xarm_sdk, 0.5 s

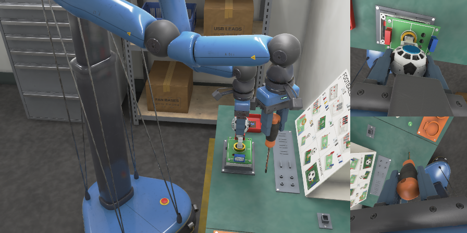R 714 -20 386, 0 0 -100, -36 -93 0, 33. L 489 163 167, 1 -1 -100, 59 -81 1, 60. Base. Camera 1123 -776 1045, -57 56 -60, 72 70 -3
right.set_servo_cartesian([714.1, -20.1, 385.7, 179.9, -0.3, -21.3])
right.set_gripper_position(300)
left.set_servo_cartesian([489.5, 162.8, 167.2, 179.3, 0.0, 35.9])
left.set_gripper_position(543)
base.move(0.0, 0.0, 0.0)

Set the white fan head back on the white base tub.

right.set_servo_cartesian([713.8, -20.1, 386.1, 179.9, -0.3, -21.3])
right.set_gripper_position(0)
left.set_servo_cartesian([477.2, 181.0, 158.0, 179.6, -0.1, 35.9])
left.set_gripper_position(501)
